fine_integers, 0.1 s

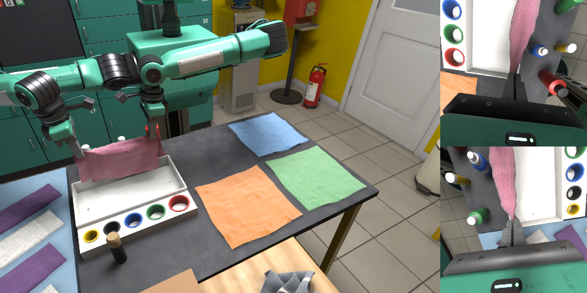R 401 -425 170, -1 15 -99, 100 0 -1, 2. L 401 -211 169, 0 -14 -99, -100 0 0, 2. Base. Camera 1124 -344 667, -70 37 -61, 46 89 1
40063,-42501,17003,-21436,-21332,-1550,248,40129,-21134,16919,21437,-21536,1547,232,0,0,0

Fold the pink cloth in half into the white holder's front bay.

40030,-42564,15883,-21388,-21476,-1518,263,40100,-21205,15824,21422,-21523,1522,0,-3,5,2
